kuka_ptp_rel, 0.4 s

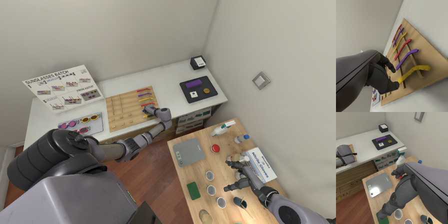R joints 9 31 117 -120 100 -159, 365 -174 1144, -43 37 -82, 90 28 -34, 96, tips 15 -12 123, 26 105 124, 5 106 125, -16 106 122, -40 102 103. L joints 7 2 61 -51 -91 75, 349 429 876, -50 28 -82, -26 -95 -17, 14, tips 15 -26 124, 22 -67 126, 5 -43 75, -11 -40 66, -27 -37 59. Torso joints 716. Base. Head 46 65. Camera 202 43 1727, 29 30 -91, 71 -70 0

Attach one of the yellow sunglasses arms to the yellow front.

L: PTP_REL {A1 1.50, A2 -0.01, A3 -7.14, A4 -0.37, A5 3.91, A6 4.07}
L: GRIP(13.9)
